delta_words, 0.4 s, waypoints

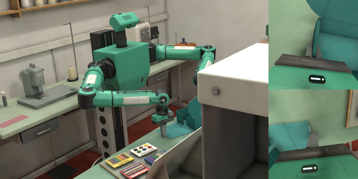R 84 838 1683, -1 100 -1, -84 -1 -55, 0. L 405 819 1908, 33 79 -51, -83 0 -55, 9. Base. Camera 1650, -3 32 95, 100 8 0

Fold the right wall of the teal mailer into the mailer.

R right 3 up 2 away 7 tipaway 1 tipright 1 L right 2 down 11 near 3 tipnear 2 ccw 1 tipright 1 close 8
